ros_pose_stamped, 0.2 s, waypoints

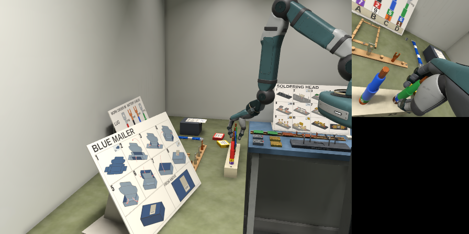R 416 -264 913, 8 4 -100, 70 -71 2, 24, tips 15 27 125, 24 66 125, 7 66 125. Base. Camera 657 1064 1339, 3 -97 -25, -100 -3 0
pose: {position: {x: 0.4163, y: -0.2641, z: 0.9125}, orientation: {x: -0.924, y: -0.379, z: -0.045, w: 0.005}}
gripper: {position: 0.0239}
thumb: {thumb_x: 0.0154, thumb_y: 0.0272, thumb_z: 0.1246}
index: {index_x: 0.0238, index_y: 0.0660, index_z: 0.1253}
middle: {middle_x: 0.0068, middle_y: 0.0663, middle_z: 0.1252}
base: {forward: 0.0000, left: 0.0000, turn_left: 0.000}

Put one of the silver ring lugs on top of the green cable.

pose: {position: {x: 0.4165, y: -0.2643, z: 0.9438}, orientation: {x: -0.924, y: -0.379, z: -0.045, w: 0.005}}
gripper: {position: 0.0172}
thumb: {thumb_x: 0.0154, thumb_y: 0.0317, thumb_z: 0.1240}
index: {index_x: 0.0239, index_y: 0.0633, index_z: 0.1253}
middle: {middle_x: 0.0068, middle_y: 0.0634, middle_z: 0.1251}
